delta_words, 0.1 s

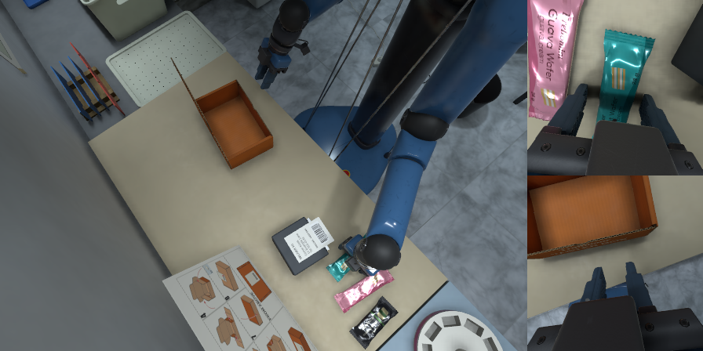R -40 737 574, -40 90 -18, -45 -3 89, 30. L 215 845 40, 0 100 0, -61 0 79, 73. Base. Camera 1617, -5 94 33, 100 5 0

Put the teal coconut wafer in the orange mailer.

R right 0 L down 2 away 1 tipaway 0 close 40 B500500500
